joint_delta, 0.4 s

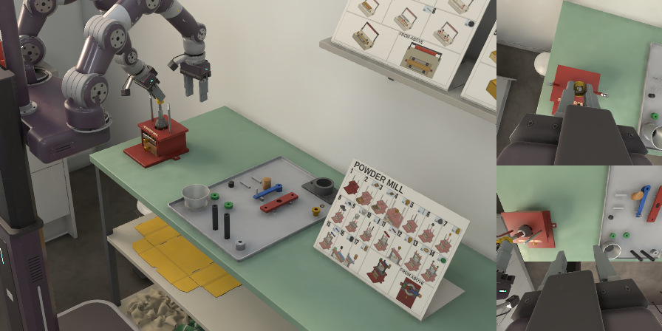R joints -12 35 17 84 0 43 1, 504 -97 1142, 1 0 -100, 19 -98 0, 53. L joints -15 23 44 100 26 -22 -10, 486 113 1065, 54 3 -84, 4 -100 0, 21. Torso joints 914. Base. Camera -820 -1988 2276, 54 66 -52, 77 -63 0

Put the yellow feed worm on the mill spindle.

L499514510487488489513479 B500500500
